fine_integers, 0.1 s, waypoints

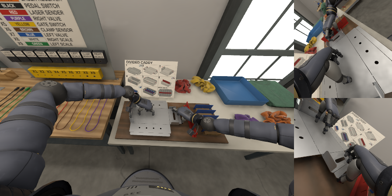R 505 -187 799, 32 23 -92, 73 56 39, 33, tips 15 14 109, 15 80 110, 6 43 74, -10 41 66, -21 39 60. L 504 18 817, 1 -1 -100, 1 100 -1, 54, tips 15 2 124, 15 -92 126, 6 -44 74, -10 -40 66, -21 -39 59. Base. Camera 124 4 1393, 68 2 -73, 3 -100 0
50503,-18691,79860,12829,26097,5311,3304,1513,1367,10937,1523,7997,11045,580,4345,7423,-988,4066,6594,-2120,3896,5959,50432,1815,81716,156,31346,-183,5449,1538,193,12394,1515,-9153,12568,597,-4359,7442,-1034,-4036,6619,-2121,-3870,5932,0,0,0

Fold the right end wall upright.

51067,-18592,80689,12728,26209,5287,3337,1523,1321,10999,1501,7914,11106,604,4351,7381,-992,4042,6512,-2094,3888,5963,50446,2124,79721,153,31434,80,5159,1448,-340,12475,1436,-9451,12533,599,-4354,7407,-949,-4053,6543,-2075,-3918,5877,3,0,-12
